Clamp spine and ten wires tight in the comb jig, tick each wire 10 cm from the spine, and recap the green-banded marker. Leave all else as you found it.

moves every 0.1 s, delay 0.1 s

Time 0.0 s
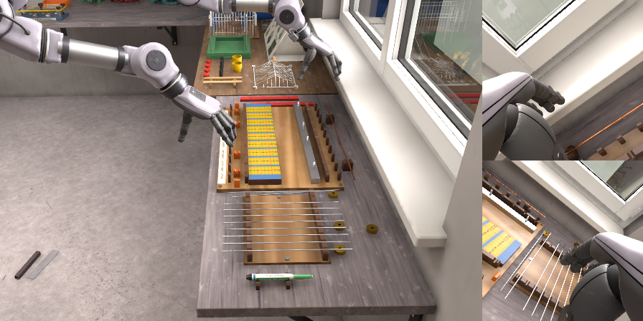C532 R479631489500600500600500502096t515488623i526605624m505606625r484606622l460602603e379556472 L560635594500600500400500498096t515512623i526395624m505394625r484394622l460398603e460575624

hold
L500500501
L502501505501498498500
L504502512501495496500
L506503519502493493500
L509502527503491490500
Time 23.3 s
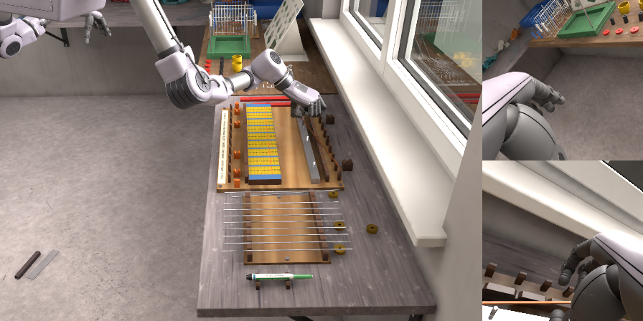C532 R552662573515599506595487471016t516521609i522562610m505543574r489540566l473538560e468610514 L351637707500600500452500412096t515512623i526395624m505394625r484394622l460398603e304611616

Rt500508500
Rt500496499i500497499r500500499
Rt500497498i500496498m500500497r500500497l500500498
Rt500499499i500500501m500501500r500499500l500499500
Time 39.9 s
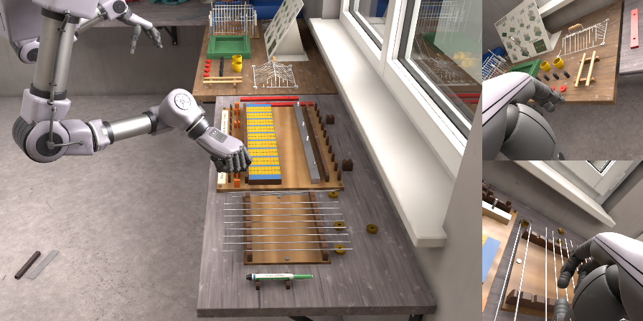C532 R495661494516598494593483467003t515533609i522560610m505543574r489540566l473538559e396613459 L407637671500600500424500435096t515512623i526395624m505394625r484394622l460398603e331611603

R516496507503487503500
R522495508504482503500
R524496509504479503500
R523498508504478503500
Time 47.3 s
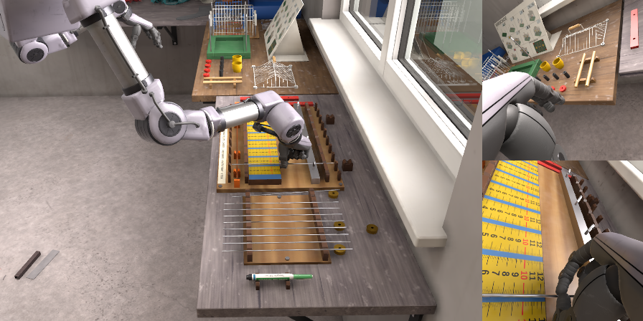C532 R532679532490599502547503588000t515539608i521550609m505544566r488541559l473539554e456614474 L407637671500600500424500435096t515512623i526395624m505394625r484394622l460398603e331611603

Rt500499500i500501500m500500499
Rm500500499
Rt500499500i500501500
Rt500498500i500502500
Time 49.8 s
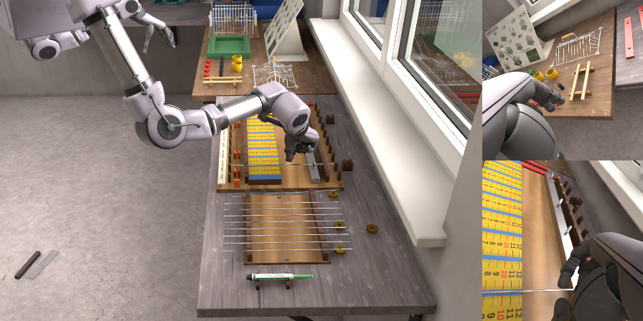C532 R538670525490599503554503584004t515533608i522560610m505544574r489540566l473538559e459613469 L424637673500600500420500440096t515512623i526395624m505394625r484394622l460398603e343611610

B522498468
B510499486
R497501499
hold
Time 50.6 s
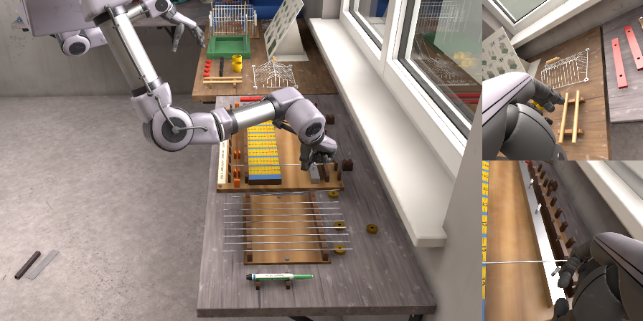C532 R546670515491599504562503579004t515533608i522560610m505544574r489540566l473538559e462613467 L448637673500600500414500449096t515512623i526395624m505394625r484394622l460398603e361611619

R503489499502497498500
R508481497505493496500
R516484488510489495500
R520496480514487494500
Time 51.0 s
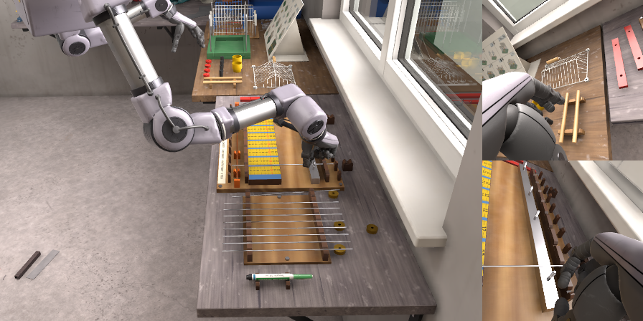C532 R548665515493600506558499582004t515533608i522560610m505544574r489540566l473538559e463612464 L447636673500600500414500449096t515512623i526395624m505394625r484394622l460398603e361611619

R519514478513490495500
R513530482509495498500
R505532491505498500500
R501525497
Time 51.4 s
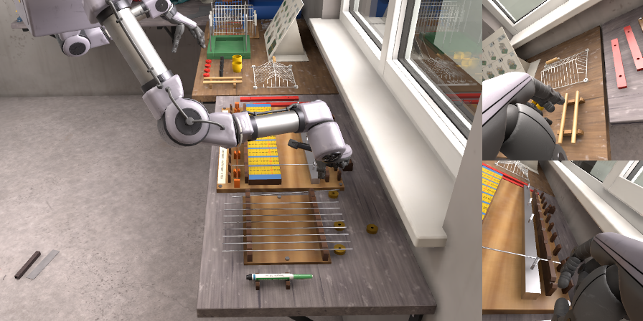C532 R555670507497597523545481587004t515533608i522560610m505544574r489540566l473538559e472605458 L448637673500600500414500449096t515512623i526395624m505394625r484394622l460398603e361611619

R500514499
hold
hold
hold
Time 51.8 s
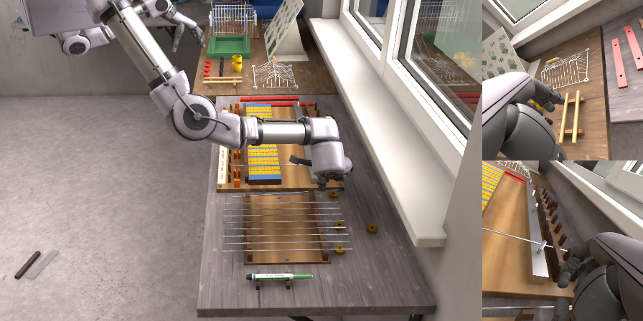C532 R556677507497597524544480587004t515533608i522560610m505544574r489540566l473538559e475605462 L448637673500600500414500449096t515512623i526395624m505394625r484394622l460398603e361611619

hold
hold
R500500499
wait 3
R500502500
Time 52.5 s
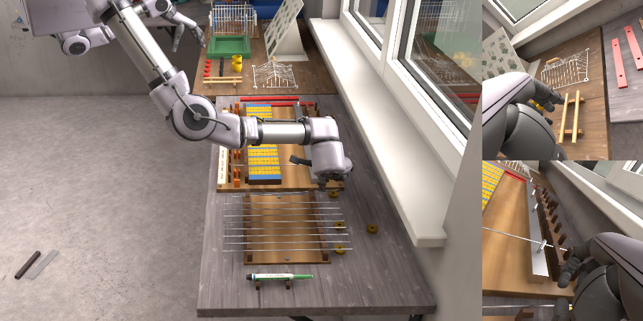C532 R556677506497597524544480587004t515533608i522560610m505544574r489540566l473538559e475605462 L448637673500600500414500449096t515512623i526395624m505394625r484394622l460398603e361611619

R500504501
R500505502
R501505502
R501505501
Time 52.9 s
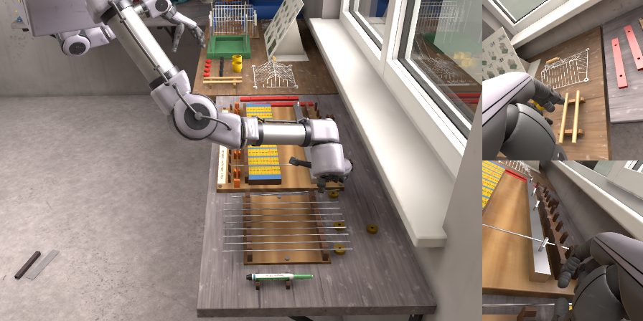C532 R556679507497597524544480587004t515533608i522560610m505544574r489540566l473538559e476605463 L448636673500600500414500449096t515512623i526395624m505394625r484394622l460398603e361611619

R500505501
R499506501
R500506501
R500506500
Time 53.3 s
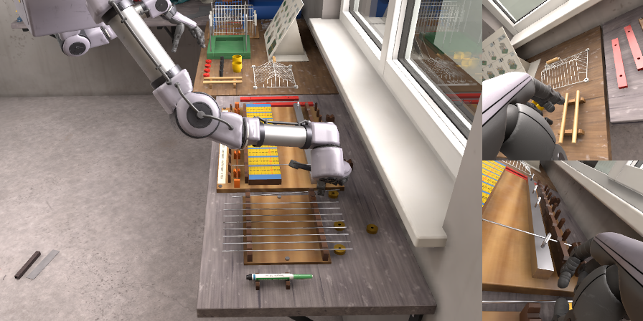C532 R556681507497597524544480587004t515533608i522560610m505544574r489540566l473538559e477605465 L448637673500600500414500449096t515512623i526395624m505394625r484394622l460398603e361611619

R500505500
R500505500
R500506500
R500506500
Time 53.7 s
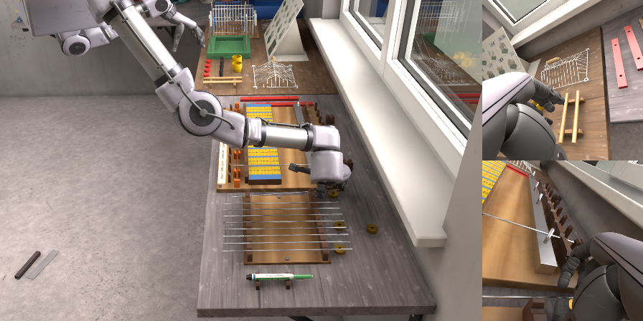C532 R556684507497597524544480587004t515533608i522560610m505544574r489540566l473538559e478604467 L448637673500600500414500449096t515512623i526395624m505394625r484394622l460398603e361611619

R500505500
R500503500
hold
hold
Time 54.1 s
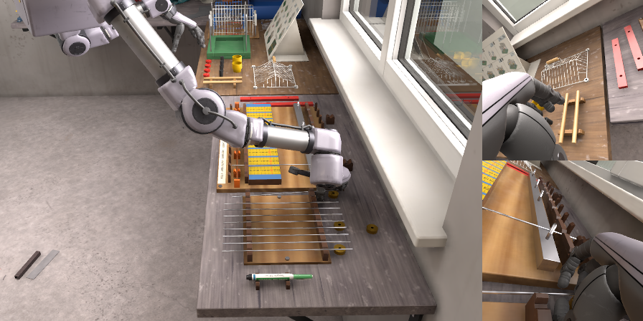C532 R556686507497597524544480587004t515533608i522560610m505544574r489540566l473538559e479604468 L448637673500600500414500449096t515512623i526395624m505394625r484394622l460398603e361611619

Rt500501500i500498500
Rt500505500i499495500
hold
Ri500495500
Rt500503500i499495500
Rt500503500i500495499
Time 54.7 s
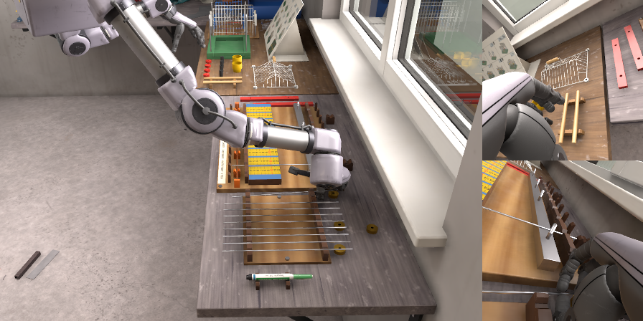C532 R556686507497597524544480587000t515537608i522555610m505544574r489540566l473538559e479604468 L448637673500600500414500449096t515512623i526395624m505394625r484394622l460398603e361611619

Rt500503500i500499500
R500496500t500504500i500501500
R500492500t500500499i500498499
R501490501t501502498i500494497m500500498r500500498l500500499
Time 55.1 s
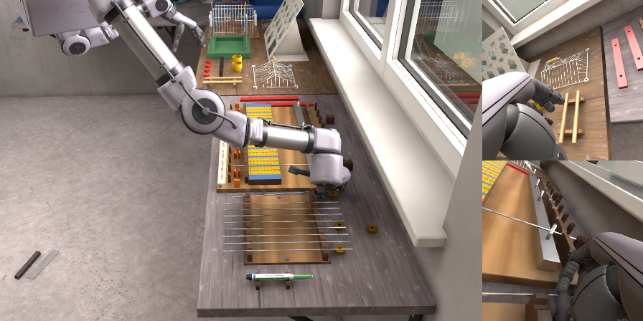C532 R556685507497597524544480587000t515540609i521552610m505544574r489540566l473538559e479604468 L448636673500600500414500449096t515512623i526395624m505394625r484394622l460398603e361611619

R501489501m500500497r500500497l500500497
R500489501t501503498m500500497
R500489501t501504498m500500497r500500497
R500491501m500500497r500500497l500501498
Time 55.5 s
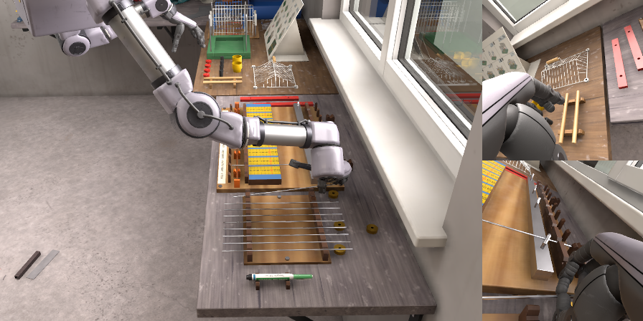C532 R556680508497597524544480587000t515539608i521550609m505544571r489540563l473538557e476605465 L448636673500600500414500449096t515512623i526395624m505394625r484394622l460398603e361611619

R500492502m500500497
R500494501
hold
hold
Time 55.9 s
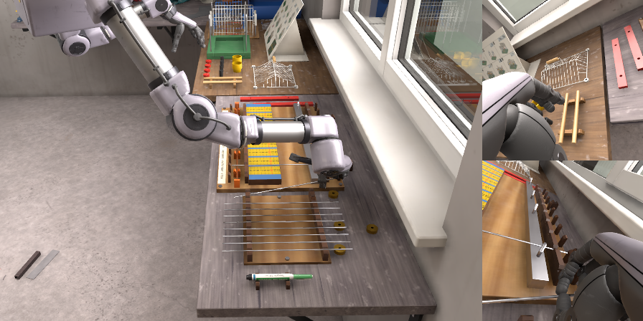C532 R556677508497597524544480587000t515539608i521550609m505544568r489540560l473539555e475605463 L448637673500600500414500449096t515512623i526395624m505394625r484394622l460398603e361611619

hold
R500498495500501500500
R500496489500502500500
R500497484500505500500
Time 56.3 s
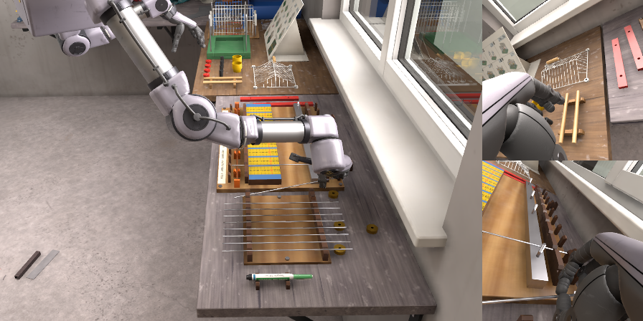C532 R556676507497597524545480587000t515539608i521550609m505544568r489540560l473539555e475605462 L448636673500600500414500449096t515512623i526395624m505394625r484394622l460398603e361611619

R501500485500506500500
R500505489500505500500
R500508494
R499509498
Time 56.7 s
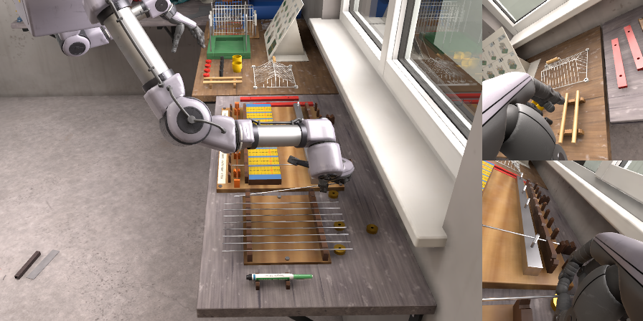C532 R556676501499597524551480584000t515539608i521550609m505544568r489540560l473539555e473605457 L448637673500600500414500449096t515512623i526395624m505394625r484394622l460398603e361611619

R500507500
R500505500
hold
hold
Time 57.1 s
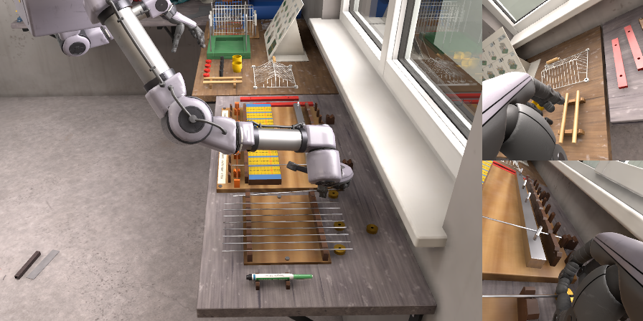C532 R556680501499597524552480583000t515539608i521550609m505544568r489540560l473539555e473605459 L448636673500600500414500449096t515512623i526395624m505394625r484394622l460398603e361611619

hold
Rt501502499i500498499
Rt500501500i500499500
Rt500499500i500501500
hold
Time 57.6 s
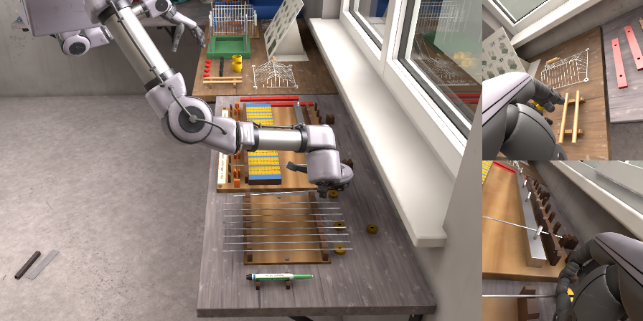C532 R556680501499597524552480583000t515539608i521550610m505544568r489540560l473539555e473605459 L448637673500600500414500449096t515512623i526395624m505394625r484394622l460398603e361611619

Rt500498500i500502500
Rt500498500i500502500
Rt500495500i500505500
Rt501494500i501508500m500500503r500500503l500499502
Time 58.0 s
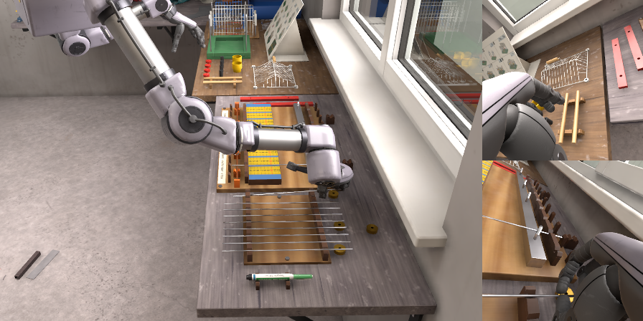C532 R556680501499597524551480583000t515537608i521553610m505544568r489540560l473539555e473605459 L448637673500600500414500449096t515512623i526395624m505394625r484394622l460398603e361611619

Rt501496500m500500505r500500504l500499503
Rt500499500m500500505r500500504l500499503
Rr500500503l500500502
Rm500500502l500500502
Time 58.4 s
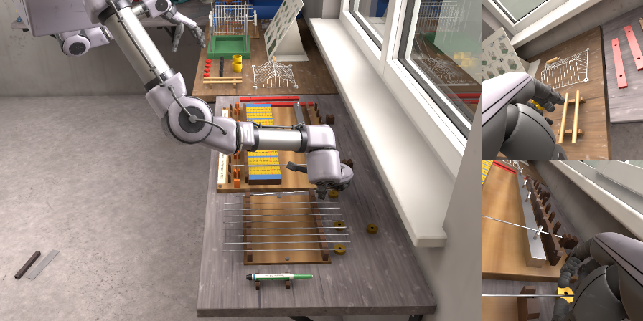C532 R556680501499597524551480583004t516533608i522560610m505544573r489540564l473538558e473605459 L448637673500600500414500449096t515512623i526395624m505394625r484394622l460398603e361611619

R500495500
R498486500
R488483501499501498500
R472487502497501497500
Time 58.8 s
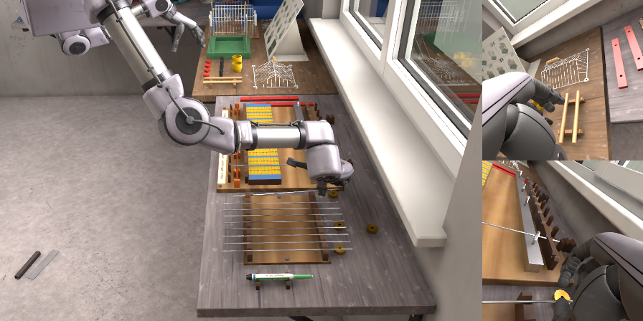C532 R555676501500597524552480583004t515533608i522560610m505544574r489540566l473538560e472605456 L448636673500600500414500449096t515512623i526395624m505394625r484394622l460398603e361611619

R460494503496500497500
R457499504496500496500
R463502503497501497500
R471506502
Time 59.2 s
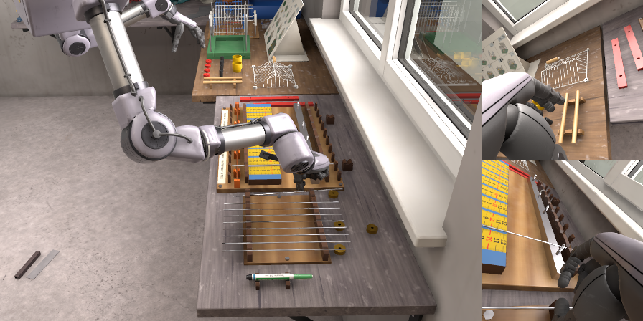C532 R540673502505598518551482584004t515533608i522560610m505544574r489540566l473538560e456607446 L448637673500600500414500449096t515512623i526395624m505394625r484394622l460398603e361611619

R482506501500500500500
hold
hold
hold
